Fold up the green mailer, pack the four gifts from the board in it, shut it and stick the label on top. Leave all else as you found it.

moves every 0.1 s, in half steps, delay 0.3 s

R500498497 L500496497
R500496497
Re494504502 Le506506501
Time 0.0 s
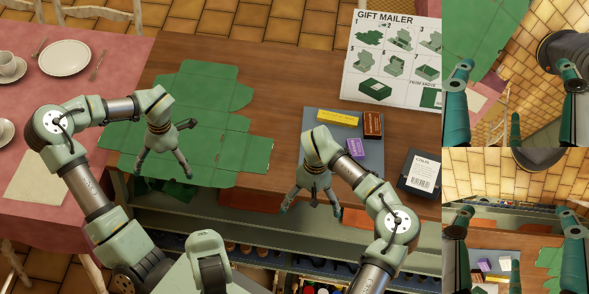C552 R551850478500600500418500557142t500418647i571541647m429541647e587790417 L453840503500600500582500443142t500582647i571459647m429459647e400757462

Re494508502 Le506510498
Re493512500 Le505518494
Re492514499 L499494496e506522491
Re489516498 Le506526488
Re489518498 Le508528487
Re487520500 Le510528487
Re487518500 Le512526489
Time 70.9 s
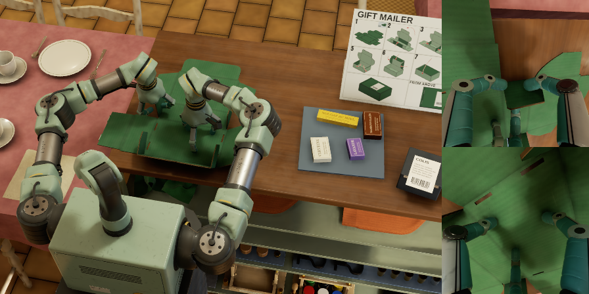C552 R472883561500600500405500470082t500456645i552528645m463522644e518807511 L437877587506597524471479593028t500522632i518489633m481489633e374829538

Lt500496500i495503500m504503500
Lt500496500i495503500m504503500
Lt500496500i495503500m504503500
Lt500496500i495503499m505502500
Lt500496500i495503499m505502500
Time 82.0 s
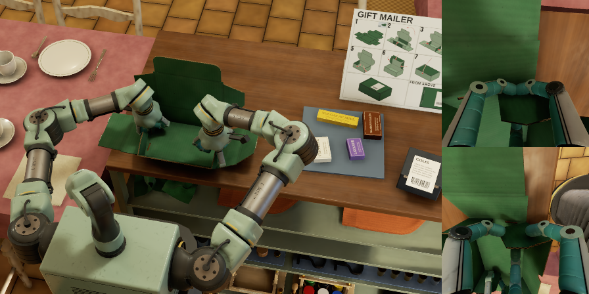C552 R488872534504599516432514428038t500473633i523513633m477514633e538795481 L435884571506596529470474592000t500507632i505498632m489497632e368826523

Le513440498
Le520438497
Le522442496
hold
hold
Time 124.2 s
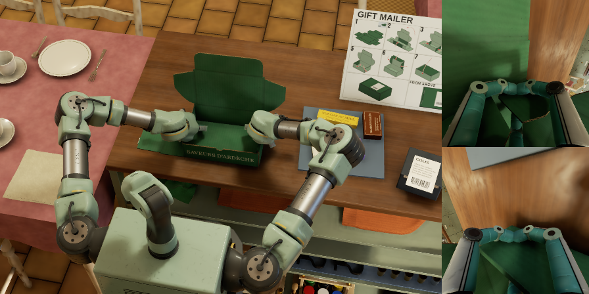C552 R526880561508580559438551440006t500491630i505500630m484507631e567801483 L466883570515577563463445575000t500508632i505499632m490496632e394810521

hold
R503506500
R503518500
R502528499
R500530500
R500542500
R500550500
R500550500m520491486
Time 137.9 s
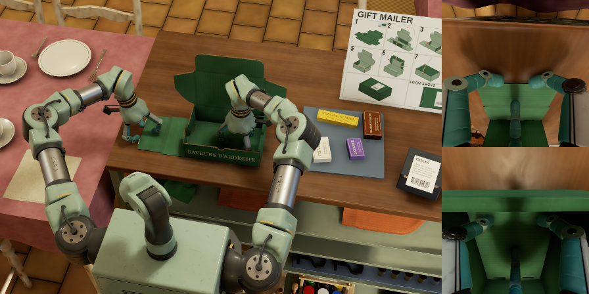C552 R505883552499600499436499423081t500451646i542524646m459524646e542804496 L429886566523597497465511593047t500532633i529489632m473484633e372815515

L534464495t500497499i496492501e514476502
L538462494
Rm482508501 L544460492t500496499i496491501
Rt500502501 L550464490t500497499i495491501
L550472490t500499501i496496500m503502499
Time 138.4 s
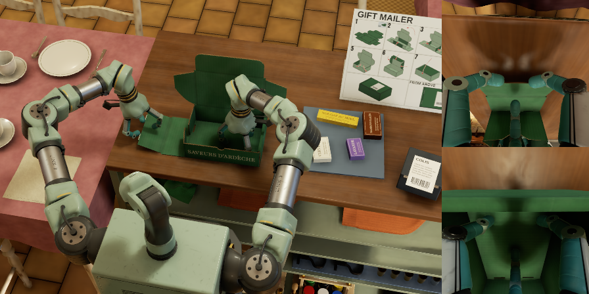C552 R505883552499600499436499423081t500451646i542524646m459524646e542804496 L431878566523597497465511593047t500532633i529488633m473484633e373810515

Ri490502501 L532492493t500498500i493500498m506504497
R495540496t500501500 L506514498t500496499i489501497m507504497
Ri490501501 L487534502t500498500i491500499m503502499
Rm483507500 L476544505t500500501i494499500m499499501
L475542506t500502502i495498501
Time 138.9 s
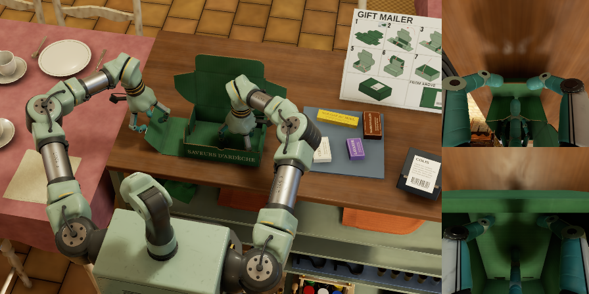C552 R506883552499600500436500423081t500452647i541525646m458524647e542804496 L437872564523597496467511594040t500527631i529488631m478487630e376806516

L472536506t500503502i496498501m497498501
Rm484507500 L470530507m497499501
Rt500501499i491500501 L468526507m497499501
L472536506t500502501i498498500
Rm487506501 L484546502t500502501i501498501m498498501
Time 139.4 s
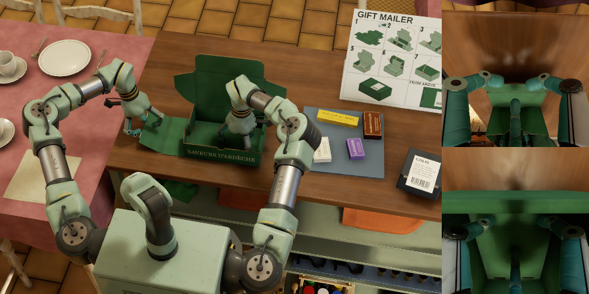C552 R506883552499600500436499423082t500452647i541525646m457525647e542804496 L431879566523597496467512594041t500528631i528487632m476486632e372810515

L504540499
Rm488506501 L523524498i501499500
Rt500500501i492500502m489505501 L534508495t500501500
L538498494m499500500
Rt500499501 L538472494499500498500
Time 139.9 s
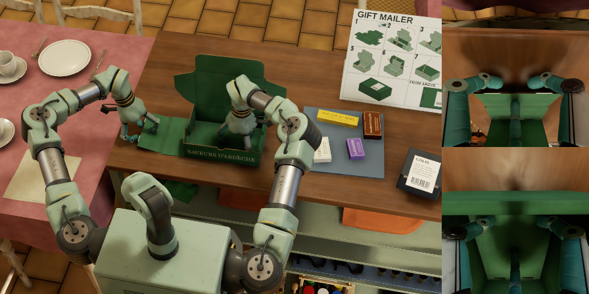C552 R506883552499600499435499424082t500453646i541525646m456525646e542804496 L428886566524597496467512594045t500530633i526485633m474485633e371815515

Ri492500502m490505502 L538442497499500496500
L539414496500498493500
Rm491505501 L545404493498500491500
Ri492500501m491505501 L557404492
L567410489
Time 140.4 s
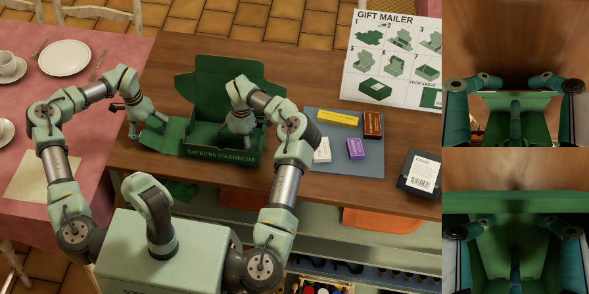C552 R506883552500600499435499424082t500452647i541524647m456525647e541803496 L435881565525597496467512594046t500531633i527485632m473485633e374813516

L580418487498500501500
Ri491500501m492504501 L589428485500500503500
Rt500499500 L598444484501500504500
L604462485501500504500i500500501
Rm493504502 L610480483t500499500
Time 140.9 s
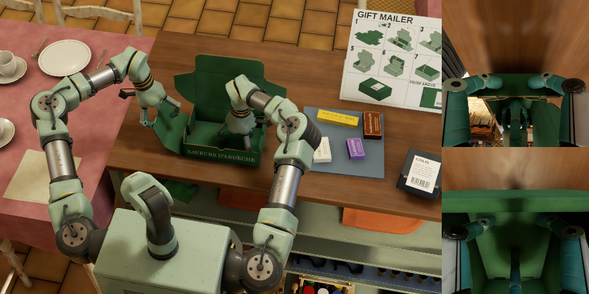C552 R506883552499600500435499424082t500452647i542524647m457525647e542803496 L450861562527596495467514594047t500531633i527485632m473485633e383802517

L601494484
L547500492i499500500
Rm494504502 L479500506
L426504515
L403510518
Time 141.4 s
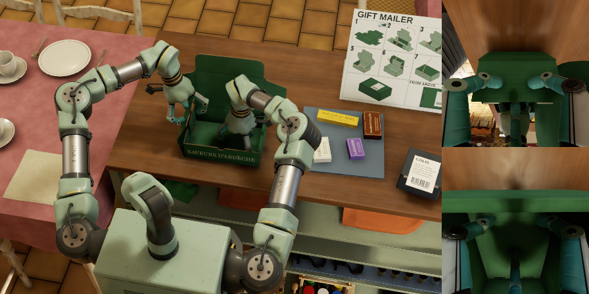C552 R506883552499600500435499424082t500452647i542524646m457524647e541803496 L470856559525597496467513594046t500531633i527485633m473485633e398798520

Rm495504501 L403524518499500496500i500499499
L409528516
Rm495504501 L422498516499500498500t500501500
L429458516500500503500i500501500
Rm496504501 L423438518500500507500
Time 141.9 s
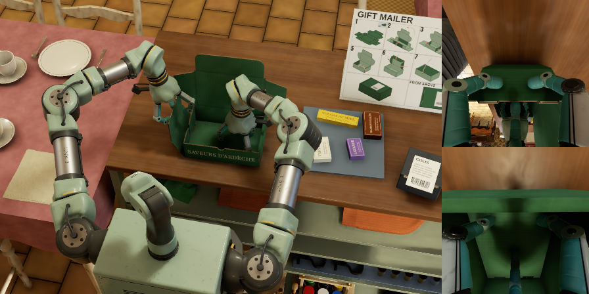C552 R505883552499600500435499424082t500452647i542524646m457524647e542803496 L455858561526596496467513594046t500531633i527484633m473485633e388799518

L407444523501500512500e478454477
Rm496503501 L388466527501500514500e473466478
L383482528502500516500
Rm497503502 L413494521i500499500
L453498511
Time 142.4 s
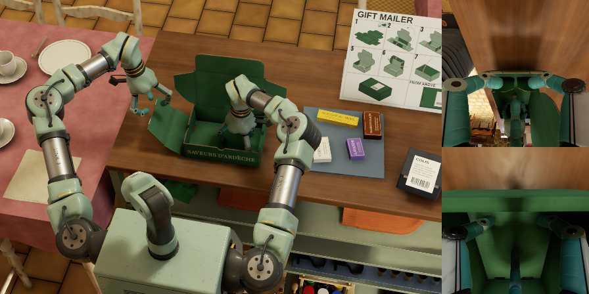C552 R505883552499600499435499424082t500452647i542524646m457524646e541803496 L435850566522597496467511594046t500531633i527485632m473485633e378794513

Ri490501501
Rm497503502
L501500502
Rt500501500m498503502
Ri489501501 L488516504t500503505i508496510m492495510
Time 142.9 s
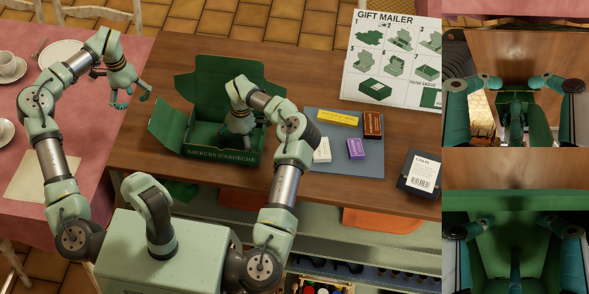C552 R505883552499600499435499424082t500452647i543524646m457524647e541804496 L424849568518598497466509594047t500531633i527484632m473485633e375793511

L466544508499500496500t500509510
L457570510498500491500t500507509i507496508
Ri488501501 L466584508499500488500t500505505m498499503
Rm499503501 L492580503499500488500t500503502
L519568498499500488500t500501500
L545540493497500490500t500500499
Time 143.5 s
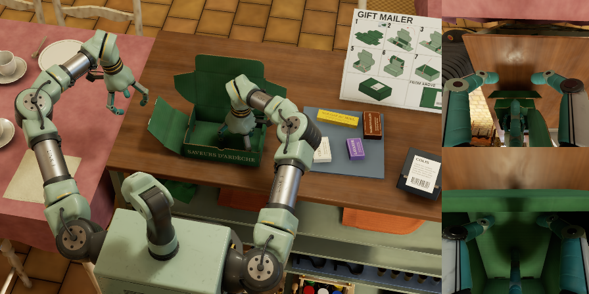C552 R505883552499600499435499424082t500452647i543524646m457524647e541804496 L419857569520598497467510594064t500539642i535480642m465480642e370799511

L563506490498500491500t500500499
Ri487501501 L576476488498500491500t500501500
L582462486498500491500
L588462487497500490500
Rm500502502 L589468485497500490500
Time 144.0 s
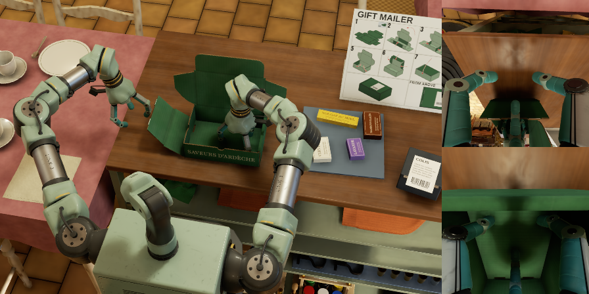C552 R505883552500600499435499424082t500452647i543524646m457525646e541804496 L425866568527596495468514594066t500540643i536479643m465480643e371804513

L592478486497500490500
Ri486501501 L594486485498500491500m499500499
L593494487500500493500
L591500491
L585510493500500500500m499499500
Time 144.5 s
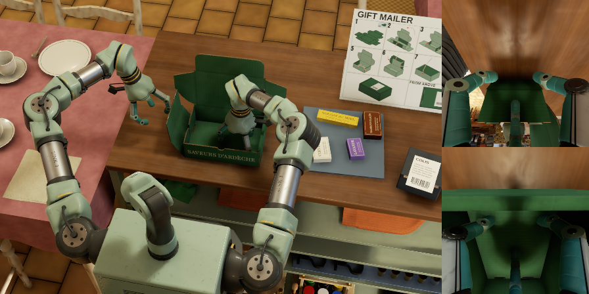C552 R505883552499600499436499424082t500452647i543524647m457524646e541804496 L443859565534594494469517593066t500541643i536479643m465480643e378803516

Rm501502502 L580524493502500506500
Ri485501501 L570540493501500512500
L557556492502500516500m498499501
Ri485501500 L541554494502500516500
L525540496
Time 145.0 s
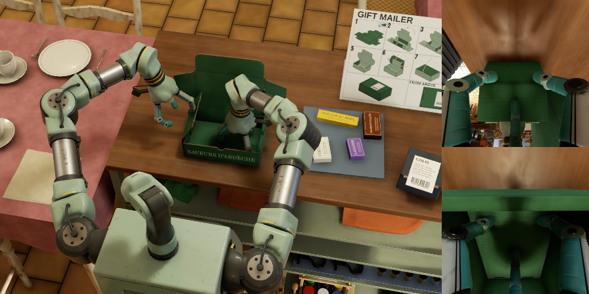C552 R505883552499600499436499424082t500452647i543524647m458524647e541804496 L461861563535594494469517593066t500541643i536479643m466480642e390804520

Lm496498502
Lm497499501
Ri484501500m502501501
L498502501
L498504501t500497497i496503495m504503496
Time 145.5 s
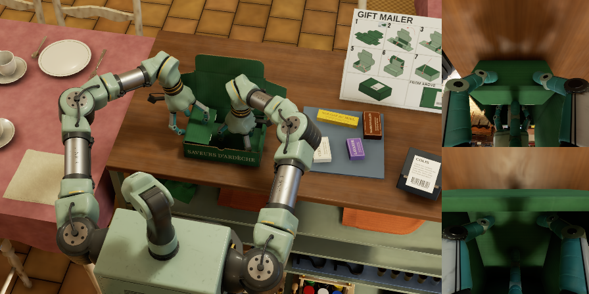C552 R505883552499600499436499423081t500452647i543524646m457524647e541804496 L467869562527596495468514594067t500541643i536479643m464479643e397806521

L498514501502500509500t500495494i495503494m506503494
Rt500500501 L498526504504500515500t500494493i496503494m506504494
Rt500500501m503501501 L499530508515498516500i496502494m507504494
Rt500499500 L500528513526498511500i495502495
Rt500499500i483501500 L499526516535498506500t500499499i495502497m501501501
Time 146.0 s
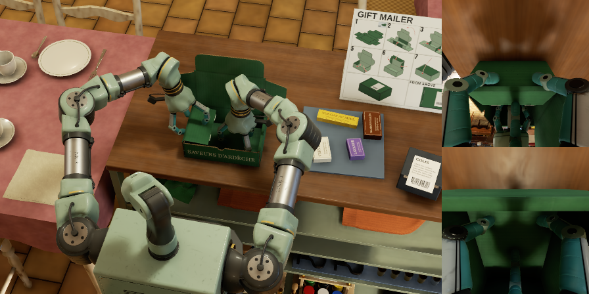C552 R505883552499600499436499423081t500452647i542524646m457524646e541804496 L467869562527596495468513594062t500539640i533482639m464480640e397806521

L499522518538498504500t500498499i495502499
Rm504501502 L500520517538498504500t500497497e488492497
L502516519538498504500t500497498i495502500m501501501e492488496
L500514520540498503500t500497499i495503500
L500512520540498503500t500497500i495503500
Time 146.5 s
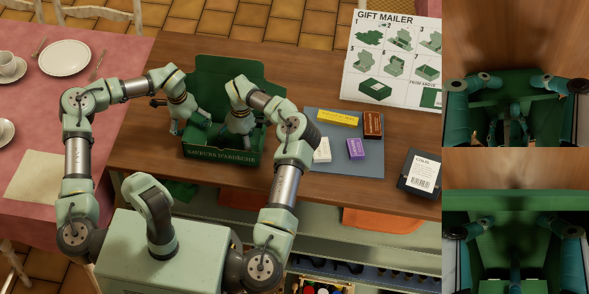C552 R505883552500600500436499423082t500452647i542524646m457524646e541804496 L467875565519597515466492594052t500533635i526485633m467480637e396805521

Rm504501501 L499510518538496501500i501500500
Rm505501501 L497510520537496502500
L497508520537494502500
Rt500500499 L499508518537494502500t500499500
Rt500500499i486501501 L500506513527496502500t500504501i499500499
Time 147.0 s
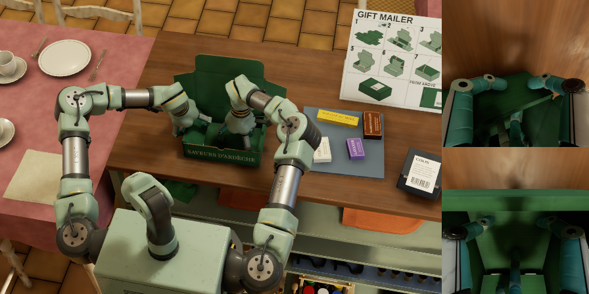C552 R505883552499600500436499424080t500452647i540524646m458524647e541804496 L467877569517590539465468588046t500529633i521488633m466480638e395803520

Rt500501500 L499506508t500497499i490505495m513508496
Ri487501501 L496504505t500490495i482510489m523514490
L494506502501498502500t500484491i480512485m528517484
Rm505501501 L490504503t500489494i487508491m521512488
Rt500500501i488500501 L484504505t500488495i484507492m523512481
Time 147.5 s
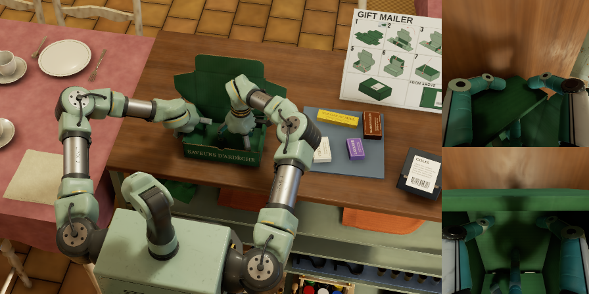C552 R505883552499600499435499424080t500452646i540524646m458524646e541804496 L467878573514580559463449578040t500528633i518489630m471483637e396804521

L484504505t500491498i485504495
Li487503495
Ri489500501m506501501
Rt500499500 Li489503492m520510484
Lm518509486
